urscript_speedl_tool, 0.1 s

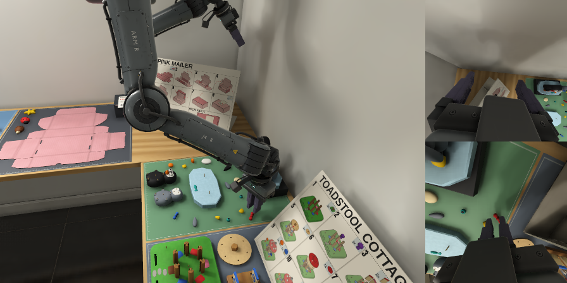R 165 688 597, 0 100 0, 67 0 -75, 16. L 123 334 1204, 55 83 9, 15 0 -99, 94. Base. Camera 1514, 3 59 81, 100 -5 0

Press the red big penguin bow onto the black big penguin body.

speedl(in_tool([-0.007, 0.006, -0.009, 0.00, 0.00, 1.75]), a=5) # right
rq_move(143) # right
speedl(in_tool([0.000, 0.000, 0.000, 0.00, 0.00, 0.00]), a=5) # left
rq_move(0) # left
set_base([0.000, 0.000, 0.00])
